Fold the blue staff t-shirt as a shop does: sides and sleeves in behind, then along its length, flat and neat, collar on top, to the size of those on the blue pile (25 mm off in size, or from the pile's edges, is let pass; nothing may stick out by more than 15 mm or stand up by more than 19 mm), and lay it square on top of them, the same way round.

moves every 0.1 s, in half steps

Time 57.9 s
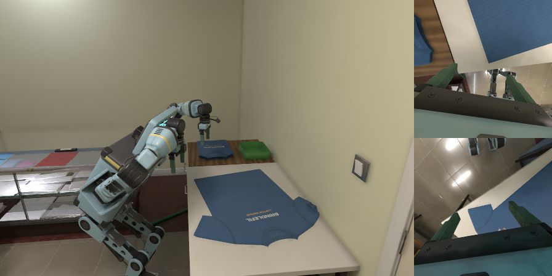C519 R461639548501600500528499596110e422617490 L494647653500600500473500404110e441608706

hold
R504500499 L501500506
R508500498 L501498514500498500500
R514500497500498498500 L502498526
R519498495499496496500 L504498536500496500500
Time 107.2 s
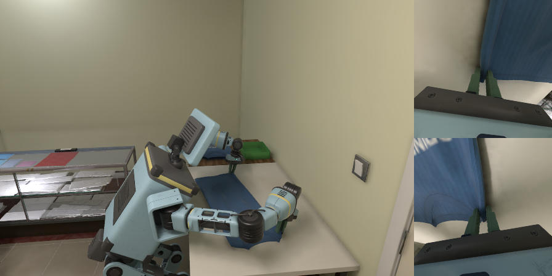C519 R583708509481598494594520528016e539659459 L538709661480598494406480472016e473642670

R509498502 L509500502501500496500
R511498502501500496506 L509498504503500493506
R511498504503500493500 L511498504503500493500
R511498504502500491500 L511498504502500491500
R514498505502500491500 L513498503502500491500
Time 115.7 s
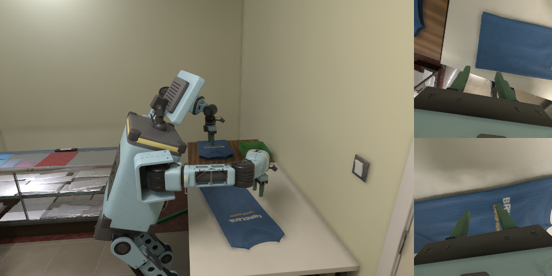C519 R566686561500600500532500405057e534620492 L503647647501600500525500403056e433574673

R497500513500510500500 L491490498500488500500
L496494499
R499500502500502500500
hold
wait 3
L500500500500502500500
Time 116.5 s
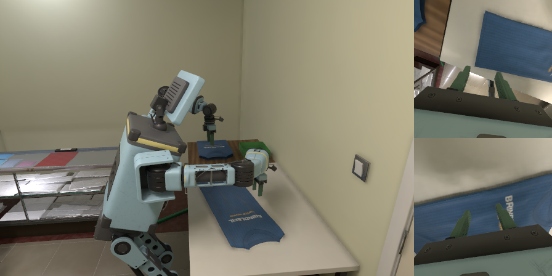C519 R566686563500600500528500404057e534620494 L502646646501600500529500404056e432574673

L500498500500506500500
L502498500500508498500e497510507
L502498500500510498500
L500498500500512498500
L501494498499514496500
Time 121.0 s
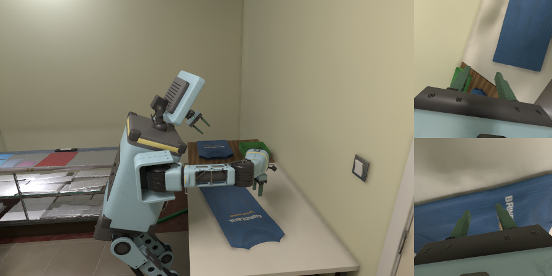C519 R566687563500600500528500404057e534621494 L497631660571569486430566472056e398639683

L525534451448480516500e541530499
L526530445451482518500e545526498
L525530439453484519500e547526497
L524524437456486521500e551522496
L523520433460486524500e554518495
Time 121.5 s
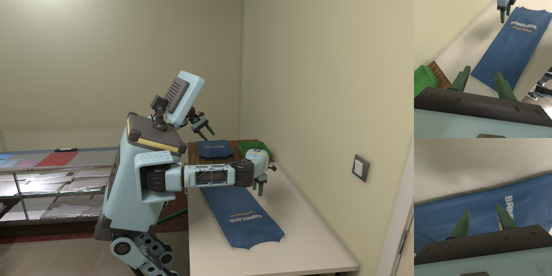C519 R566686563500600500528500404057e534621494 L504638644562570466428533438056e410646683

L522518429463488525500e556512495
L520516428465488527500e556506495
L518514428470488528500e556502495
L514510429476490528500e558496495
L512510429478490530500e558494495
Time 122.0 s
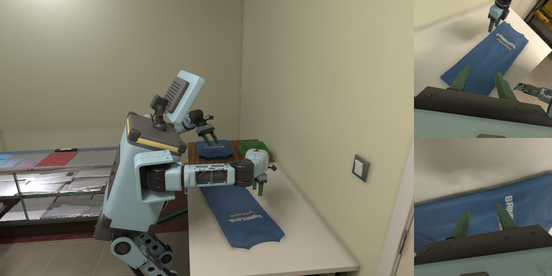C519 R566686563500600500528500404057e534620494 L509642625548573452432496426056e426647682

L508512430480490529500e556490493
L505510433485490530500e554484493
L501510436488488529500e553480492
L500510440493488530500e553476490
L497510443497488530500e551472490
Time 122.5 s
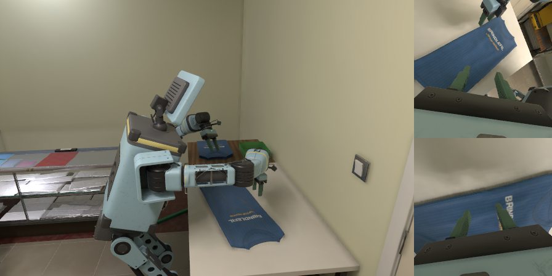C519 R566686563500600500528500404057e534620494 L509645608532579448446470421056e441643679

L494510450499488529500e549470490
L493514454502486526500e545470489
L492514459506486525500e544466488
L491512463508484525500e540462488
L491516469508484525500e535464490
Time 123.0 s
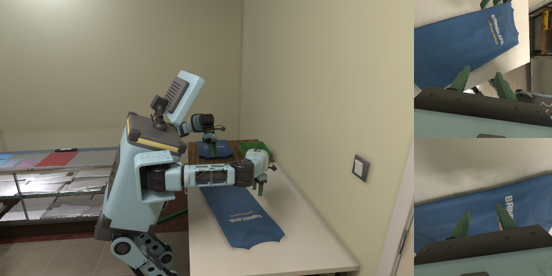C519 R566686563500600500528500404057e534620494 L507649596518588455466463414056e453634676

L490514476509482520500e530462489
L489514480511482520500e528462489
L490516484512482518500e528462487
L491516490514482517500e526462488
L492514494514482515500e523462486
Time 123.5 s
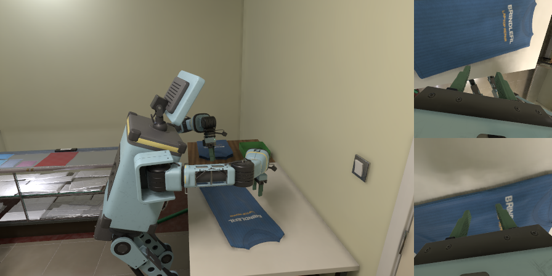C519 R566686563500600500528500404057e534621494 L505653592509594468488469406056e461624673

L493512496515482513500e522462487
L493512497515482511500e518464488
L492512502514482509500e514466489
L493512506514482509500e512466489
L496510507514482507500e512470489
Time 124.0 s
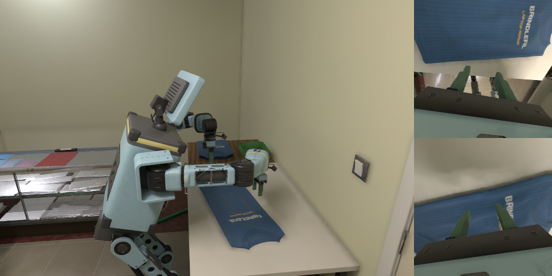C519 R566686563500600500528500404057e534620494 L503657593504598483507483402056e465614670

L497508507514484505500e512474489
L496508507512486505500e508472490
L496506509512486505500e504470493
L498506509511486504500e504474493
L498506509509488502500e504484493
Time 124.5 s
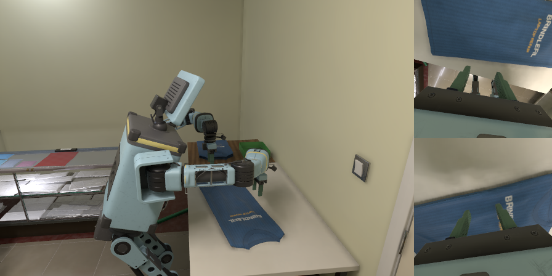C519 R566686563500600500528500404057e534620494 L502659595501600494521494402056e467607668

L499504506507490503500e503486495
L499504506507492503500
L499502506506492501500
L499502504504494501500e501486496
L499500502502496501500
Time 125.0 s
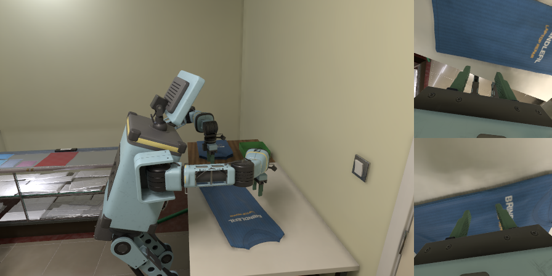C519 R566686563500600500528500404057e534620494 L502659597500600499528499404056e468603666

L500500502502498500500
hold
hold
hold
R499500506 L501506494
R496502511 L501514485
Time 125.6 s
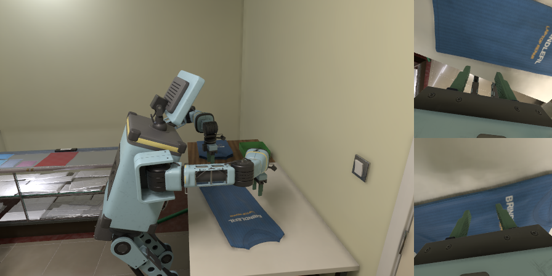C519 R566686563500600500528500404057e534620494 L502660596500600500528500404056e468603666

R494504518 L503522477
R493504524 L503530470
R491506531 L503540462
R489510533 L504546458
R488514536 L504552456
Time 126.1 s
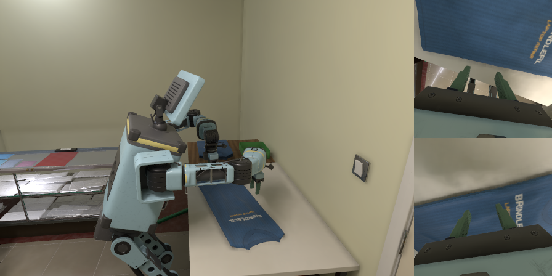C519 R563688571500600500528500404057e533622501 L503670586500600500528500404056e476607660

R489514533 L504554458
R491516531 L504556458
R491518531 L503556460
R490520529 L501558463e525528467
R492520529 L502558465
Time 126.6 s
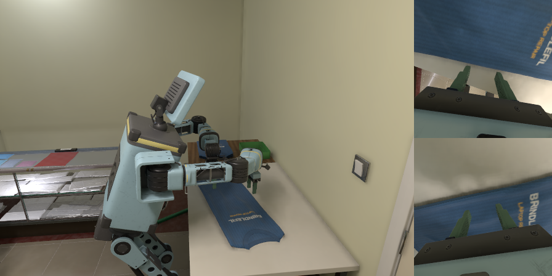C519 R561693579500600500528500404057e530625509 L504686576500600500528500404056e484616650

R493522524 L502558467
R493522522 L503556470
R494524518 L501552477498498500500
R495520515 L500542484
R498516511 L501532487500500500500
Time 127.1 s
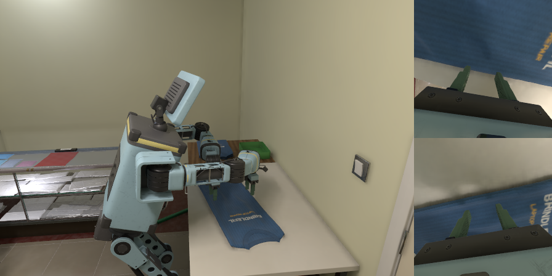C519 R559699584500600500528500404057e528629516 L504699570500600500529500404056e488625643

R497512507 L500522490
R500506502 L499512494
hold
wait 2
R500504500 L500504502
R499510502 L500510502
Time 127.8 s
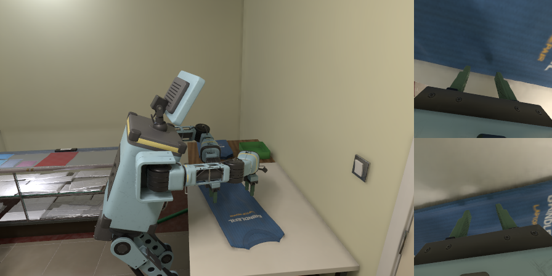C519 R559700585500600500528500404057e527630517 L504702569500600500528500404056e488627642

R499516502 L500516502
R499520502502500500500 L501522504e500506498
R499526502 L501526504
R499530502 L499528502
R499528504 L499528502
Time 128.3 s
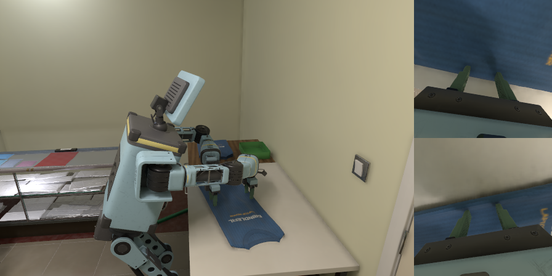C519 R559706585500600501528501404057e526633518 L504708569500600500528500404056e488630641

R499522504 L501524504
R499518502500500498497 L500518502
R500512502500500498496 L499514502
R500508500
R500506500500500500503
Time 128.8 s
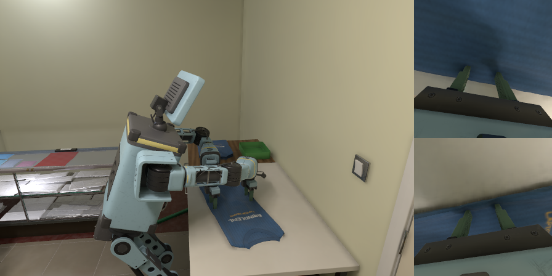C519 R558710586501600500528500404053e524635520 L504712570500600500528500404056e488632641

R500504500
hold
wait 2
R500504500500500502497 L500504500500500500496
hold
hold
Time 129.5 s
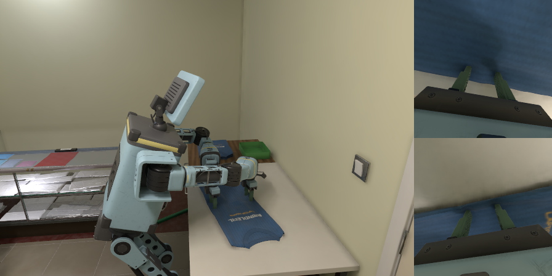C519 R558710586500600501528501404053e524635520 L504712570500600500528500404052e488632641

hold
R500504500500500500496 L500504500498500500496
hold
hold
R500504500500498500496 L498504500500500500497
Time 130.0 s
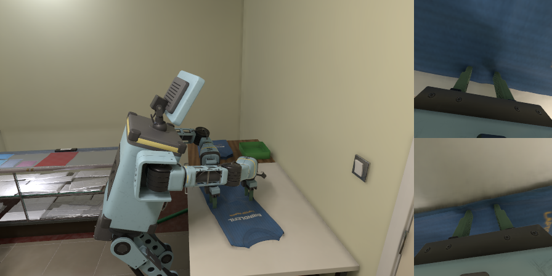C519 R558710586501600501528500404049e524635520 L504712570500600500528499404048e487633642

hold
R500504500500500500500
R500504500500500500497 L500504500500500502496
hold
hold
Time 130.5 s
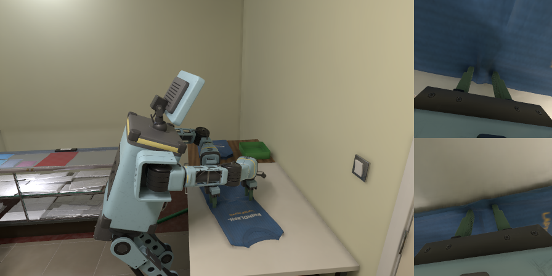C519 R558710586501600501529500404042e524635520 L504712570500600500528500404042e488632641

hold
R500504500500500500496 L500504500500500500496
hold
hold
hold
R500506498500500502496 L500504502498500500497
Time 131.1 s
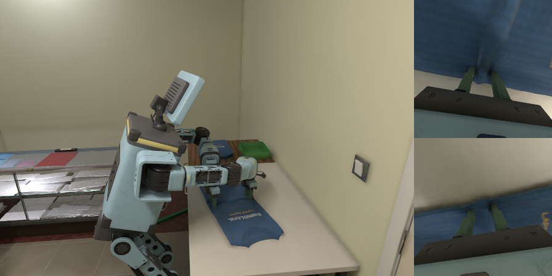C519 R558710586501600501529500404038e524635520 L504712570500600500528500404038e488632641

hold
hold
hold
R500506500500500500496 L500504500500500500496
hold
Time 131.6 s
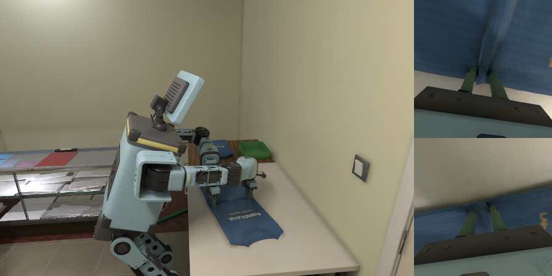C519 R558710586501600501529501404031e524635520 L504712570500600499528499404031e487633642

hold
hold
R500506500498500500497 L500504500500500500496
hold
hold
R500506498
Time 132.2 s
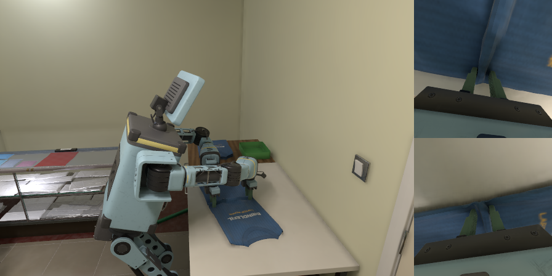C519 R558710586501600500529500404028e524635520 L504712570500600500528499404028e487633641

R500506498500500500496 L500504502500500502496
hold
hold
hold
R500506500500500500496 L500506500500500500497
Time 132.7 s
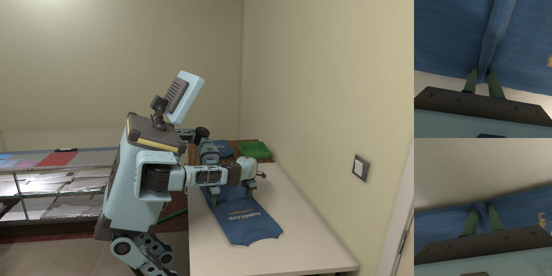C519 R558710586501600500529500404025e524635520 L504712570500600500528500404024e487633641

hold
hold
hold
R500506498500500502496 L499504502500500500495
hold
L500506500
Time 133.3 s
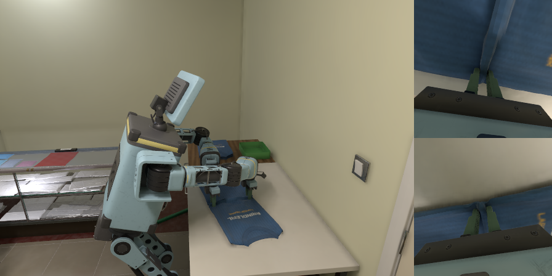C519 R558710586500600501529501404018e524635520 L504712570500600500528499404017e487633642

hold
R500506500500500500491 L500506500500500500491
R500506500500500500491 L500506500500500500492
R500508498498500500495 L498506500500500502495
R500508498498500500495 L498506500500500502495
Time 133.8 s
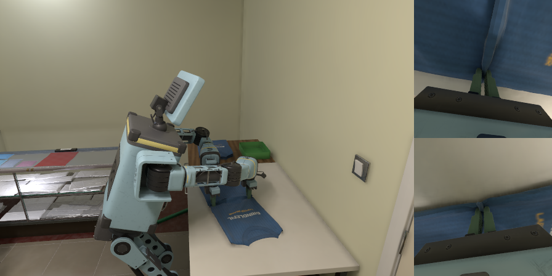C519 R558710586501600501529500404007e524635520 L504712570500600500528500404007e487633641

hold
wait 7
R501500498 L498498500
R501492498 L498490500
R502480500 L500480500
R502468500 L500470500
